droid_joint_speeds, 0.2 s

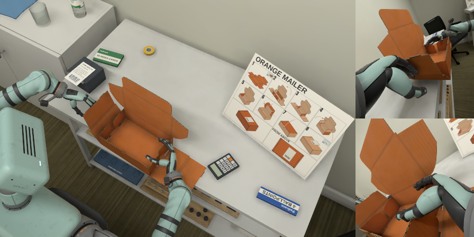R joints 13 12 -1 100 110 -53 22, 499 -99 830, 3 100 -1, 100 -3 8, 69, tips 17 0 105, 18 81 106, 7 82 105. L joints 32 60 -16 107 120 -69 -2, 482 200 866, -11 -42 -90, -61 75 -27, 33, tips 13 -16 104, 18 -62 105, 3 -62 105. Torso joints 178. Base. Camera 8 -496 1989, 47 29 -84, 52 -85 0

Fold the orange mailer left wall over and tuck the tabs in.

[0.00, 0.00, 0.00, 0.01, 0.00, 0.00, 0.00, 0.13, 0.000, 0.000, 0.000, 0.000, 0.000, 0.000, 0.000, 0.000, 0.000, 0.87, -0.23, -0.51, -0.02, -0.43, -0.45, -0.21, 0.58, 0.000, 0.000, 0.000, 0.002, -0.006, 0.003, 0.000, 0.000, 0.000, 0.000, 0.000, 0.000, 0.00]
